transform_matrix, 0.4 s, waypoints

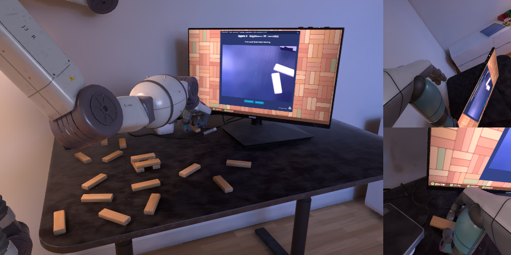R 733 87 14, -4 33 -94, 99 14 0, 9, tips 24 37 133, 27 76 135, 9 56 78. L 815 33 599, 0 0 -100, -100 0 0, 119, tips 21 14 152, 30 -130 154, 6 -130 154. Camera 141 -918 424, 47 82 -32, 86 -50 -1
right matrix: -0.133 0.990 -0.044 0.733 0.933 0.140 0.332 0.087 0.335 0.003 -0.942 0.014; gripper: 0.009; thumb: 0.024 0.037 0.133; index: 0.027 0.076 0.135; middle: 0.009 0.056 0.078
left matrix: -0.002 -1.000 -0.004 0.815 -1.000 0.002 -0.002 0.033 0.002 0.004 -1.000 0.599; gripper: 0.119; thumb: 0.021 0.014 0.152; index: 0.030 -0.130 0.154; middle: 0.006 -0.130 0.154

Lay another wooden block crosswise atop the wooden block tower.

right matrix: -0.024 1.000 -0.012 0.634 0.940 0.027 0.340 -0.018 0.341 -0.004 -0.940 0.037; gripper: 0.000; thumb: 0.024 0.041 0.131; index: 0.027 0.071 0.133
left matrix: -0.002 -1.000 -0.004 0.814 -1.000 0.002 -0.002 0.032 0.002 0.004 -1.000 0.599; thumb: 0.021 0.013 0.152
